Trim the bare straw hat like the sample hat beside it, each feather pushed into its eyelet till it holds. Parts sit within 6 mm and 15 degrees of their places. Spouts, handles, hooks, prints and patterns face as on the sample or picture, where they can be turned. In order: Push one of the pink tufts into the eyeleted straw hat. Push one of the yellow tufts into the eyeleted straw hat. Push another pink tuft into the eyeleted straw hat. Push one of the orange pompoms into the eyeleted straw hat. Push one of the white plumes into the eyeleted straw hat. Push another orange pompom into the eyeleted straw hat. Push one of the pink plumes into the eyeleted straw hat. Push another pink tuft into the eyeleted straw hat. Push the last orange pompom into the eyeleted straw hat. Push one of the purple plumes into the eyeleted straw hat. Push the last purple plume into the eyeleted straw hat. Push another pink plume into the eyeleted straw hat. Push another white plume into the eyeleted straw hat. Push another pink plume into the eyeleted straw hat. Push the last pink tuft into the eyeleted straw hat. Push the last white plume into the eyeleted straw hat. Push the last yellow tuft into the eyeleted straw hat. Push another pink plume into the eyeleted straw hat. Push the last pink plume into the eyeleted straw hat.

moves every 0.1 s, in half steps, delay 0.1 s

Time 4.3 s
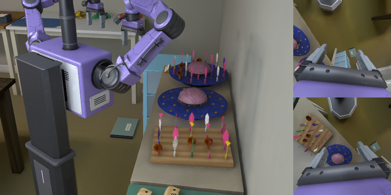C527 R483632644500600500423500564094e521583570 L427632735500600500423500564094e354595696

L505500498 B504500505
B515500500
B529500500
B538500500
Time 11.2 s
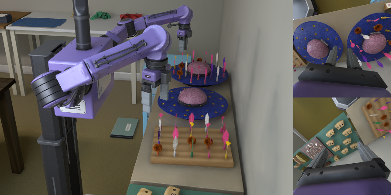C527 R507632501500600500555500584094e433604472 L554671737500600501549499587032e471634728

L482528385
L482528383
L481528380
L482528383
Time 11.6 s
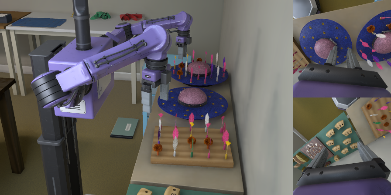C527 R507632501500600500555500584094e433604472 L551676719500600501549499587032e469639728

L484526395
L486524412
L489518435
L493512454
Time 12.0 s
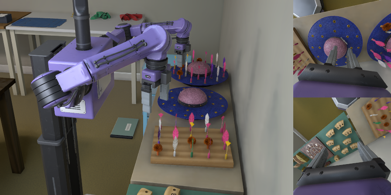C527 R507632501500600500555500584094e433604472 L548680702500600501549499587032e469638728

L495506474
hold
hold
hold
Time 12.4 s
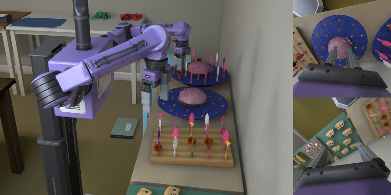C527 R507632501500600500555500584094e433604472 L547681698500600500549500587032e470638728

L504500480500498500500
L508502458500494500500
L515502426500492500500
L517504403500490500500
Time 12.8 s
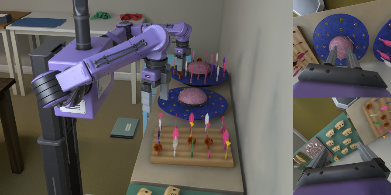C527 R507632501500600500555500584094e433604472 L548682693500600500547500589032e472634727

L521502383498488499500
L521504373498486499500e570424459
L523504367498484499500e577426449
L523504363498484499500e581430438
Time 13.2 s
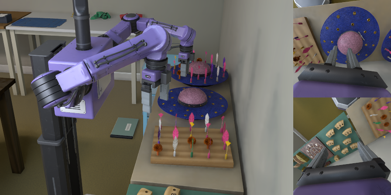C527 R507632501500600500555500584094e433604472 L551682673500600501540500592032e483621721

L524504361498486499500e583436428
L524504361498486499500e582442419
L524504361498486499500e578450413
L523504363498486499500e574458407
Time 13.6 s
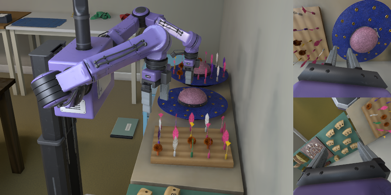C527 R507632501500600500555500584094e433604472 L555683651500600501532499595032e497611708

L521504377498486499500e564470411
L518502395498488499500
L513502424
L509500445498494499500
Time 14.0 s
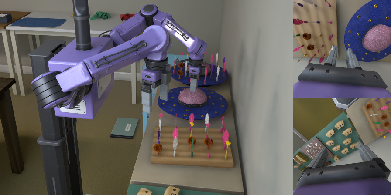C527 R507633501500600500555500584094e433604472 L558684633499600501525499597032e506606694

L506500470
hold
hold
hold
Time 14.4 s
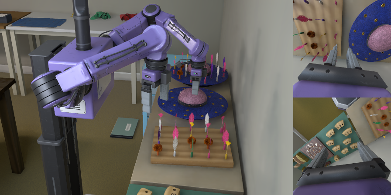C527 R507632501500600500555500584094e433604472 L559684629500600500524500597032e508606691

L505506487
L513516473500498500500
L521528452500494500500
L530536437500490500500e537516439
L535542424500488500500e542524427
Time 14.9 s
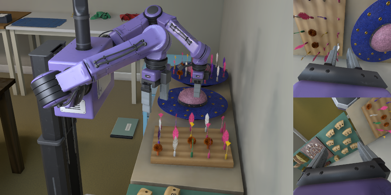C527 R507632501500600500555500584094e433604472 L562687623500600500521500598032e511607685

L538546416499488497500
L539550412499488497500
L539550412499488497500
L536548422498490499500
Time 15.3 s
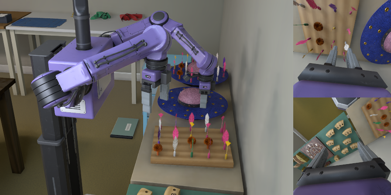C527 R507632501500600500555500584094e433604472 L568695609500600500515500599032e518612670

L530544437500492500500
L521538459
L512532477499496497500
hold
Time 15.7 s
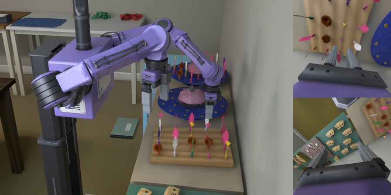C527 R507633501500600500555500584094e433604472 L572702601500600501511500599032e521617660

L501510498
L500502500500500500500
hold
hold
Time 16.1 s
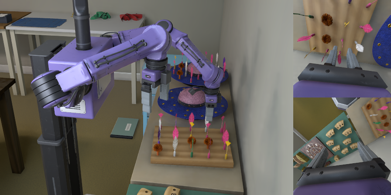C527 R507632501500600500555500584094e433604472 L572703600500600500510500599032e521618660

hold
L499526502e506520502
L499556502
L501590503
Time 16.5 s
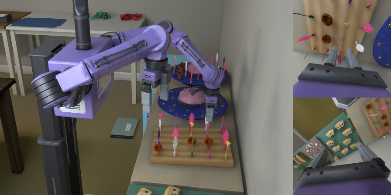C527 R507632501500600500555500584094e433604472 L572708600500600500510500599032e522620660

L502606501
L502598501
L500578500500500500495
L500548500e502534494
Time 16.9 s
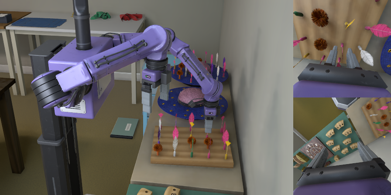C527 R507633501500600500555500584094e433604472 L572722600500600500510500599026e523628656

L499526502
hold
L500504500
hold
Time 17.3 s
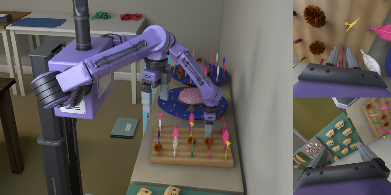C527 R507632501500600500555500584094e433604472 L572726600500600500510500599027e523631656

L500500500500500500473
hold
hold
hold
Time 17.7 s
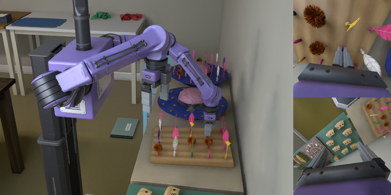C527 R507632501500600500555500584094e433604472 L572726600500600500510500599006e523631656

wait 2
L500486500
L500468500
L500440504
L498416510
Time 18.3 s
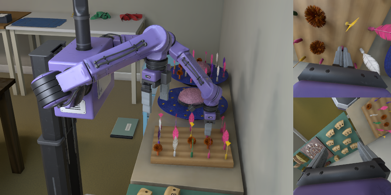C527 R507632501500600500555500584094e433604472 L572723600500600500510500599006e523628657

L499394523500498500500e488436540
L499380534e484434550
L502372544500496500500
L501374550500492500500
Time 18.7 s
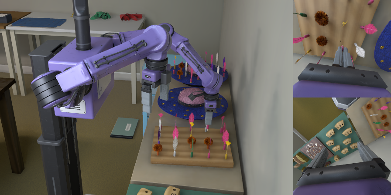C527 R507632501500600500555500584094e433604472 L572703605500600500509500600006e521618664

L502396570500488500500
L503424594500484500500e470460574
L505460616499480502500e469480587
L507486632501478503500e468494591
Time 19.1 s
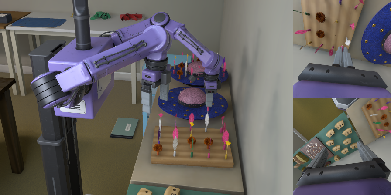C527 R507633501500600500555500584094e433604472 L573689618501600500501500600006e516609676

L507504639501476503500e467502588
L506512640502476501500e467508584
L504514640502476501500e464510580
L505514638500476500500e461512575
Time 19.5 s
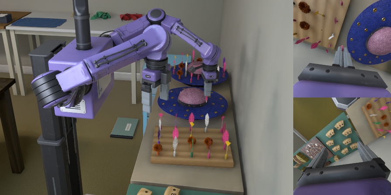C527 R507632501500600500555500584094e433604472 L574690638500600500489500599006e511610690

L505514638500476500500e461516571
L507516639500476500500e461520566
L506516640502476501500e463524561
L507516639502476501500
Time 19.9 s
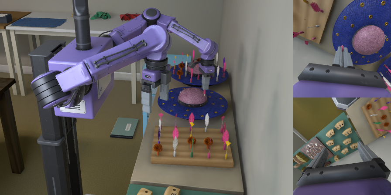C527 R507632501500600500555500584094e433604472 L575692661500600499476501597006e504613702

L505516638502474501500
L505514638500476500500
L505516638500476500500e470526537
L505516638500476500500e477528532
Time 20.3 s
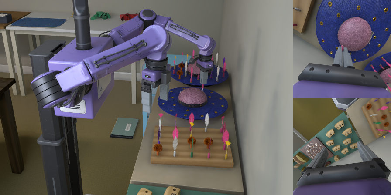C527 R507632501500600500555500584094e433604472 L577694683500600499463501593006e499617709

L505524638502476501500e484530524
L506530636503476499500e491530518
L507538634503476499500
L506540630503478499500
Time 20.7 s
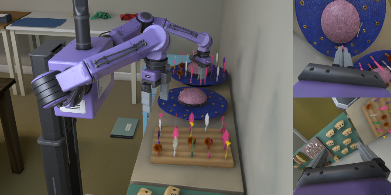C527 R507632501500600500555500584094e433604472 L578699706500600499450500587006e497622712

L505538616500480500500
L504534597500484500500
L504532564501488498500
L503530536
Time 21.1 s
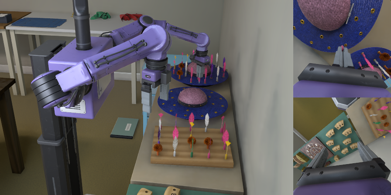C527 R507632501500600500555500584094e433604472 L578705725500600499441500581006e499627711

L502522516
hold
hold
hold
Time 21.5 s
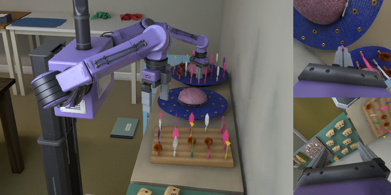C527 R507632501500600500555500584094e433604472 L579708728501600500440500580006e500628711

L500516500
L500530500
L500544500
L502544501
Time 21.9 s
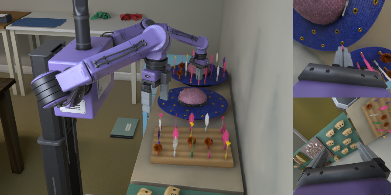C527 R507632501500600500555500584094e433604472 L579712728500600500440500580006e501630710

L502542501
L500538500500500500500
L500534500
L498530499
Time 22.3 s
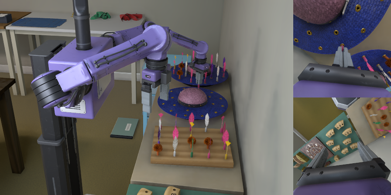C527 R507632501500600500555500584094e433604472 L579719728500600500440500580006e503633708

L500520500
hold
L500506500
L500498500
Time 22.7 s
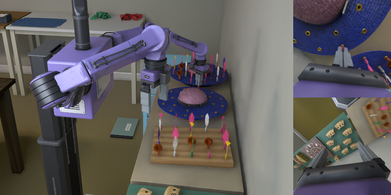C527 R506632500500600500555500584094e433604472 L579719728501600500439500580006e504633708

hold
L500496500
hold
hold
L500496500500500500516
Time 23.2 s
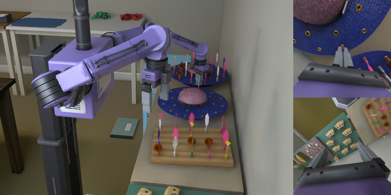C527 R507632501500600500555500584094e433604472 L579719728500600500440500580006e503633708

hold
hold
hold
L500498500
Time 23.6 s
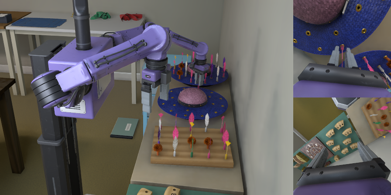C527 R507632501500600500555500584094e433604472 L579719728500600500440500580022e503633708

L500480500
L500456500e488486513
L500424500
L498398499
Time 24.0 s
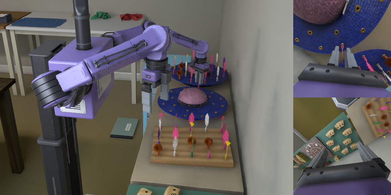C527 R507632501500600500555500584094e433604472 L579713728500600500439500580022e502631710

L497378497
L495374485500502500500
L489408448499512502500
L482450406501524503500e467472519
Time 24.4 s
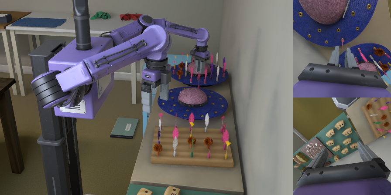C527 R507632501500600500555500584094e433604472 L578693724501600500442501581022e497623712

L475488374501534503500
L472504360500540500500
L471508357500542500500
L471510357500542500510e496488499
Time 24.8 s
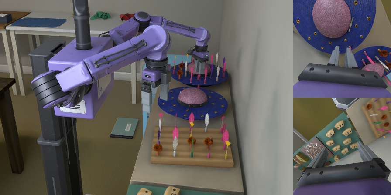C527 R507632501500600500555500584094e433604472 L574693704500600500458500591022e493620715

L471510357499542502500e508490490
L471510357497542501500
L472510355497544501500
L471512357497544501500
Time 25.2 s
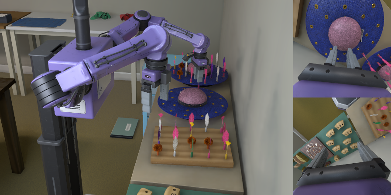C527 R507632501500600500555500584094e433604472 L569694681500600500481500598032e495618713

L471512357500544500500e537484461
L471510357500542500500e541486456
L471510357500542500500
L471510357497542501500
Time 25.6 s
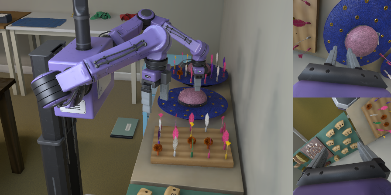C527 R507632501500600500555500584094e433604472 L565696658500600501505499600032e501615706

L471510357497544501500
L471510357497544501500e550492429
L471510357498544499500e550498423
L471510357500542500500e548500418
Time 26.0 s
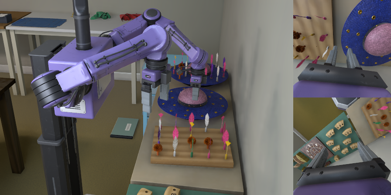C527 R507632501500600500555500584094e433604472 L559698632500600501533500594032e509612694

L473510358498542499500e546502411
L472510360498540499500e542504407
L474512376498538499500e535508413
L479512397500532500500e528512425
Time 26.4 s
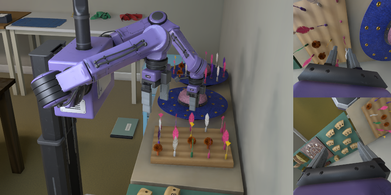C527 R507633501500600500555500584094e433604472 L555700612500600500551500586032e516613679

L485518429500522500500e520514445
L493522458498512499500
L497520481
hold
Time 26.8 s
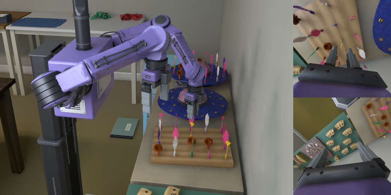C527 R507633501500600500555500584094e433604472 L553703602500600500560500580032e519615672

hold
hold
hold
L500526500
L499556502
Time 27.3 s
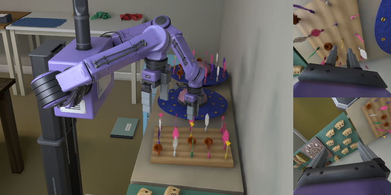C527 R507632501500600500555500584094e433604472 L553704602500600500560500580032e519615672

L499590502
L500604500e517554479
L500598500e516558483
L500578500500502500494
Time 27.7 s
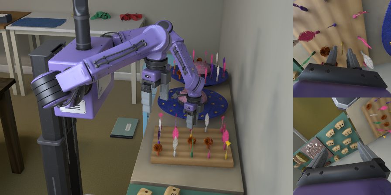C527 R507632501500600500555500584094e433604472 L553719602500600500559500580032e522623668

L500548500
L499526502500500500500
hold
hold
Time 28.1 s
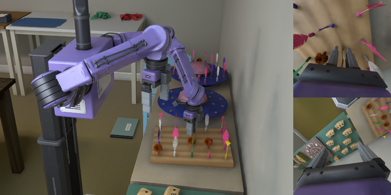C527 R507632501500600500555500584094e433604472 L553726602500600500560500580026e522627667

hold
L500500500500500500474
hold
hold
L500500500
